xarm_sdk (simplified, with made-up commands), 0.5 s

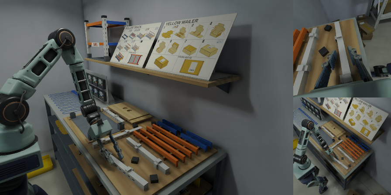R 377 -153 55, 10 -76 -64, -99 -13 0, 42. Base. Camera 70 -777 568, 59 75 -30, 79 -62 1
arm.set_servo_cartesian([377.2, -153.1, 54.9, -179.7, -50.1, -82.7])
arm.set_gripper_position(259)
base.move(0.0, 0.0, 0.0)

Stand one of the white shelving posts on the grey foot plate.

arm.set_servo_cartesian([377.7, -152.8, 38.8, -179.6, -49.8, -82.7])
